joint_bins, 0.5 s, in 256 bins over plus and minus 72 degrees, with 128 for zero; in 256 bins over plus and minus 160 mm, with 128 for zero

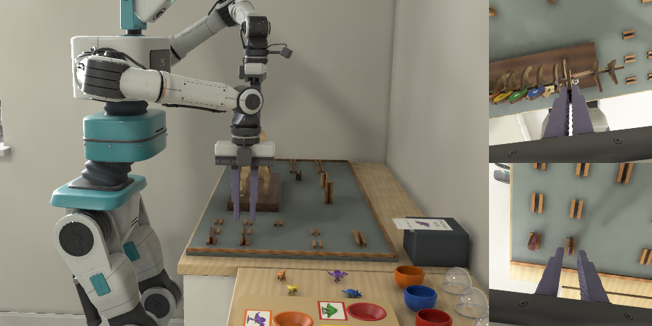R joints 94 68 -103 103 -91 80 -59, 439 -369 79, 0 0 -100, 100 7 0, 24. L joints 125 5 -112 88 -53 76 73, 419 -24 239, 0 0 -100, 2 -100 0, 6. Torso joints 361. Base. Camera 612 -1636 466, -13 97 -20, 99 14 1

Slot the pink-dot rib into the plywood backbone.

128 128 128 128 128 128 128 48 124 126 124 129 125 122 134 0 128 128 128 128
